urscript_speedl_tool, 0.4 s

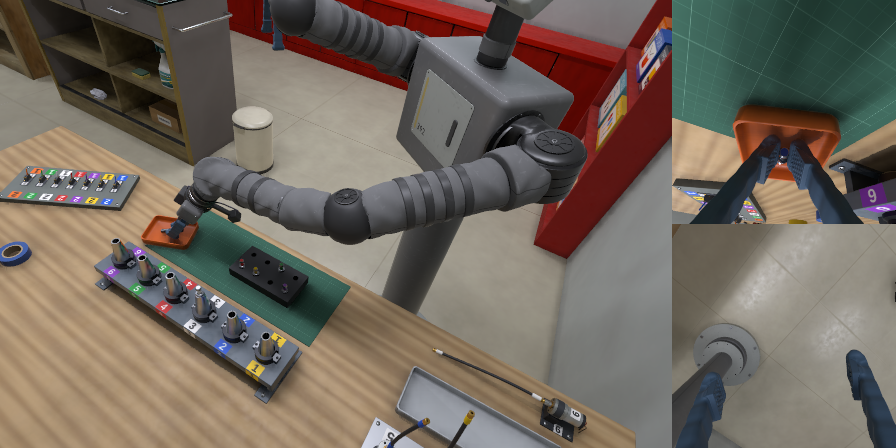R -145 409 1166, 0 100 0, -35 0 93, 124. L -340 734 670, -54 83 10, -18 0 -98, 9. Camera 762, 7 71 71, 99 -10 0

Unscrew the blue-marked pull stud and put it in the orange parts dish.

speedl(in_tool([0.000, 0.000, 0.000, 0.00, 0.00, 0.00]), a=5) # right
rq_move(0) # right
speedl(in_tool([-0.009, 0.001, -0.014, 0.00, 0.00, 0.00]), a=5) # left
rq_move(207) # left
